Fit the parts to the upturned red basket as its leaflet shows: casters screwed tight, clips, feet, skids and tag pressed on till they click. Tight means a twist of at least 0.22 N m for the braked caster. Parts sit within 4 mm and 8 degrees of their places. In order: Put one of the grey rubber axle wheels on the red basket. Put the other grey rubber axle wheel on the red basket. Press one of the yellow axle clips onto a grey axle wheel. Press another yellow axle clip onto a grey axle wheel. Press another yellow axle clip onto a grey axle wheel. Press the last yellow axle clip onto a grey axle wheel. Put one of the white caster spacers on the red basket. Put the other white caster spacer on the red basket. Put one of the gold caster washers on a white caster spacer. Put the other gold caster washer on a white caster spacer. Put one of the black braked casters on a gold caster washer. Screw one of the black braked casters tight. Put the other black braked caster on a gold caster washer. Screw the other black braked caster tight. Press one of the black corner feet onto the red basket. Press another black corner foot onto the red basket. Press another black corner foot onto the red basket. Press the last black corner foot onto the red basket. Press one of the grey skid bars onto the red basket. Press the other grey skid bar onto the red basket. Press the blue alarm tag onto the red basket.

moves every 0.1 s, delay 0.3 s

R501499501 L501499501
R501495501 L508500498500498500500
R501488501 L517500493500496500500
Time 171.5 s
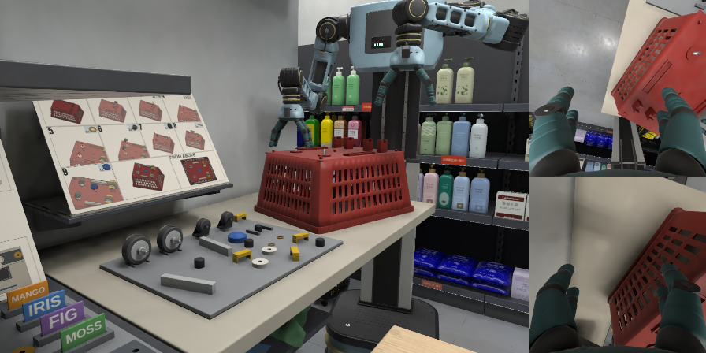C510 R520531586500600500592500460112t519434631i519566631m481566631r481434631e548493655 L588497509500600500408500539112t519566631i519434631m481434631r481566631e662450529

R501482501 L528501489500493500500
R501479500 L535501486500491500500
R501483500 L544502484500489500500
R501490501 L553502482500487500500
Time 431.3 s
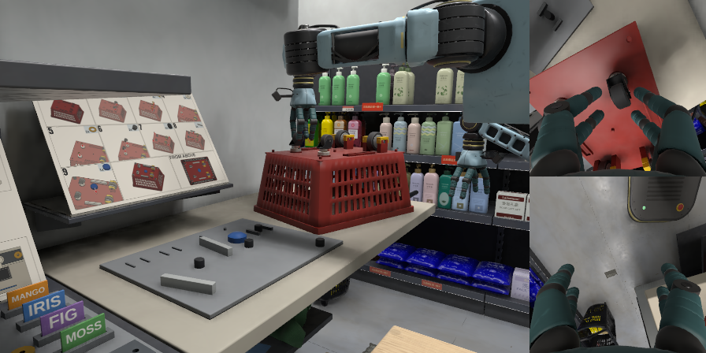C510 R660567553500600500414500449112t519434631i519566631m481566631r481434631e699537492 L525519538500600500485500599040t519528631i519472631m481473631r481527631e519472461

L482495447t500500501
L478499437t500501501r500504501
L475503430
L473506427
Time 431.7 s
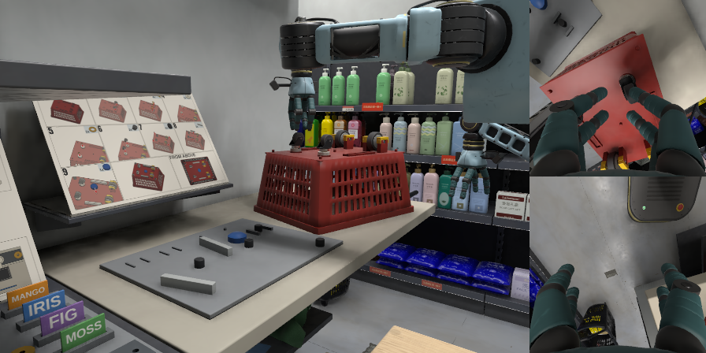C510 R660567553500600500414500449112t519434631i519566631m481566631r481434631e699537492 L523513531500600500485500599027t519522630i519480630m481480630r481520630e516470454

L471512427
L469518429
L466525432
L465532436
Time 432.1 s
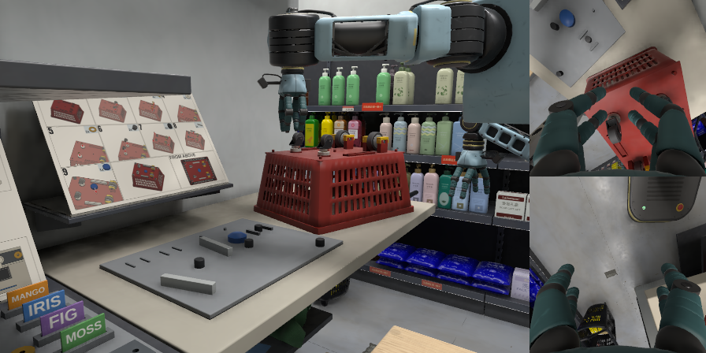C510 R660567553500600500414500449112t519434631i519566631m481566631r481434631e699537492 L514514508500600501485499599030t519523631i519477631m481477631r481523631e510471432

L464536438
L465538439
L466539439
L466539439500500501500
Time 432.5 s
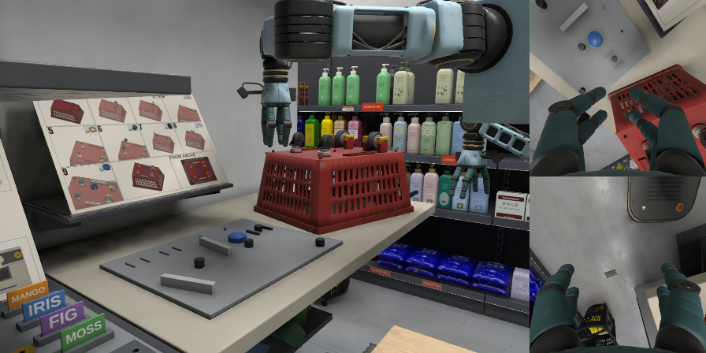C510 R660567553500600500414500449112t519434631i519566631m481566631r481434631e699537492 L502522484500600501485499599031t519523631i519477631m481477631r481523631e512472408

L466539440e516496472
L465539440e513498478
L465539441e509499485
L466538442e507499489
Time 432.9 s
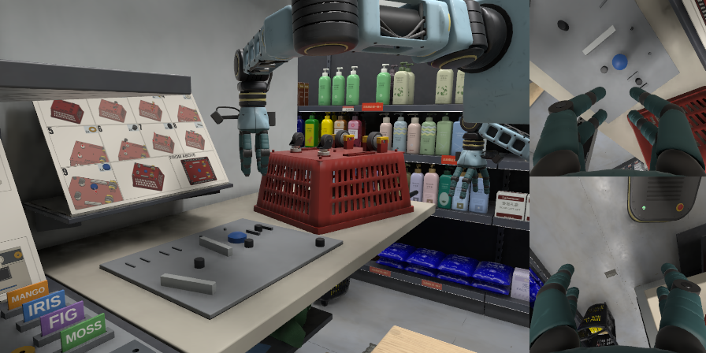C510 R660567553500600500414500449112t519434631i519566631m481566631r481434631e699537492 L489536463501600500485500599031t519523631i519477631m481477631r481524631e519470393

L470536448
L474532455
L482525468
L489518481
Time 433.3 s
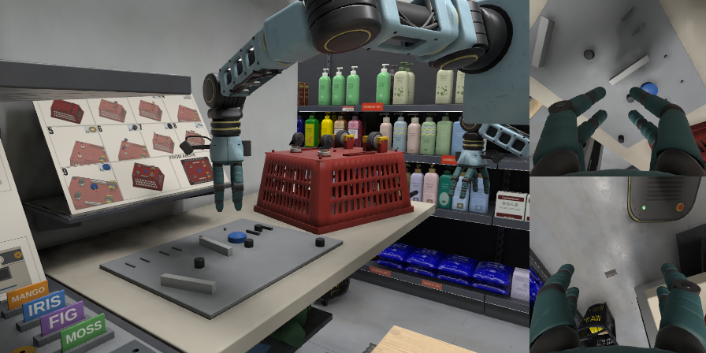C510 R660567553500600500414500449112t519434631i519566631m481566631r481434631e699537492 L476550443501600500485500599031t519523631i519477631m481477631r481524631e522470387

L496510491
L499504497
hold
L501499500500500501500
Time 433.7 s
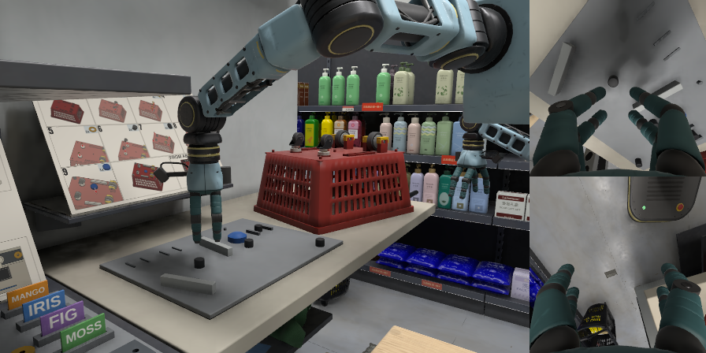C510 R659567553500600500414500449112t519434631i519566631m481566631r481434631e699537492 L468560430501600500485500599031t519523631i519477631m481477631r481524631e522470388

hold
L502500500
L503503500
L504507500
L505513499
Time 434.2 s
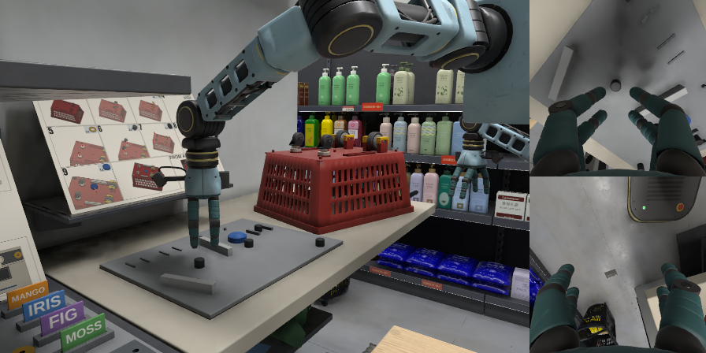C510 R660567553500600500414500449112t519434631i519566631m481566631r481434631e699537492 L467561429500600500485500599031t519523631i519477631m481477631r481524631e522470388

L507517498
L506518497
L504516498500500501500
L502513499
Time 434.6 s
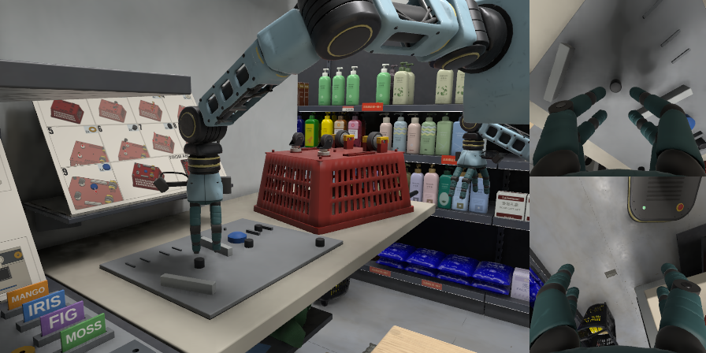C510 R660567553500600500414500449112t519434631i519566631m481566631r481434631e699537492 L468565429500600500485500599031t519523631i519477631m481477631r481524631e521471389

L502510500
hold
L502502500
hold
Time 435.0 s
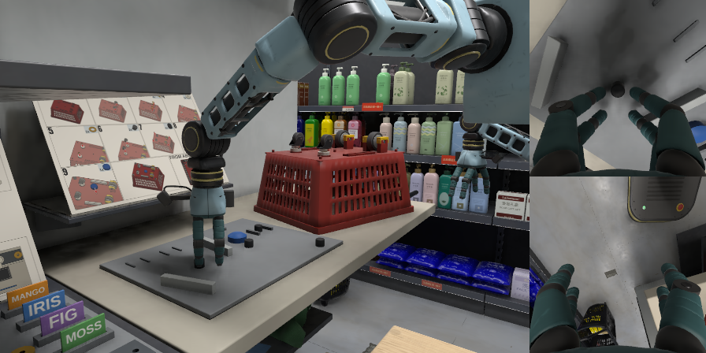C510 R660567553500600500414500449112t519434631i519566631m481566631r481434631e699537492 L469571429499600500485500599031t519523631i519477631m481477631r481524631e520472390

Lt500493500i500506500m500506500r500494500
Lt500496499i500503499m500503499r500497499
Lt500491497i500514496m500514496r500486496
Lt500495500i500505500m500505500r500495500
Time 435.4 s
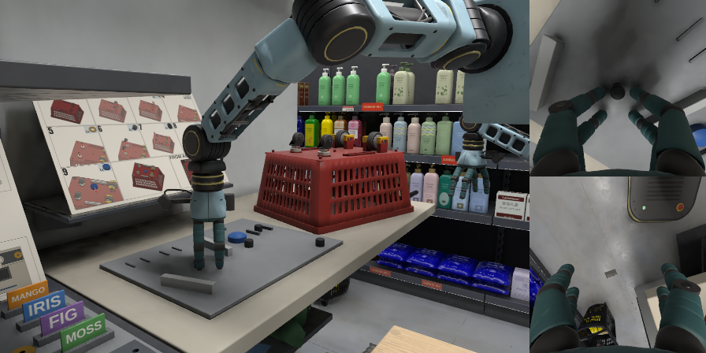C510 R660567553500600500414500449112t519434631i519566631m481566631r481434631e699537492 L470572429499600500485500599030t519523631i519477631m481477631r481523631e520472391

Lt500497501
Lt500503501i500496501m500501502r500499502
Lm500502501r500497501
Lt500492497i500511496m500509496r500491496
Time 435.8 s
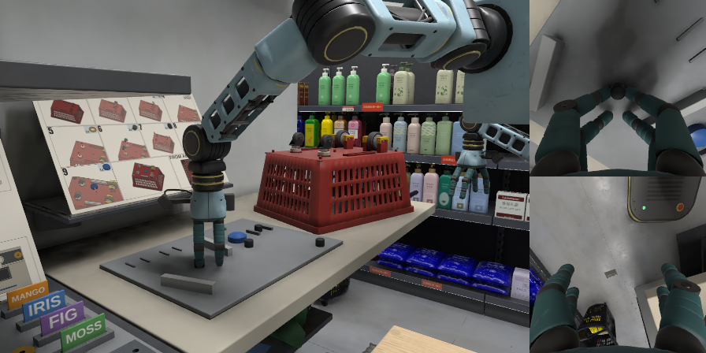C510 R660567553500600500414500449112t519434631i519566631m481566631r481434631e699537492 L470572429499600500485500599016t519516630i519484630m481486630r481514630e520472391

Lt500483493i500524490m500520490r500480490
Lt500477490i500532484m500527484r500473484
Lm500521487r500479487
hold
